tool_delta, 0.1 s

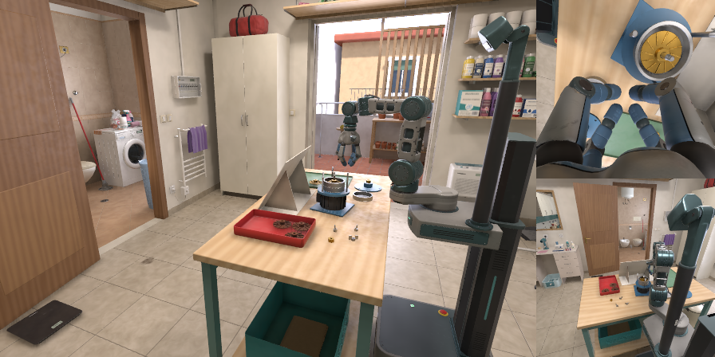R 388 363 1434, -1 100 0, -66 0 75, 23, tips 0 -22 156, 20 0 156, 0 20 156, -20 0 155. Base. Camera 585, 0 29 96, 100 1 0

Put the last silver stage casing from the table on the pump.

R439493523500499500508t500497501i505500502m500505502r495500502 B500500500
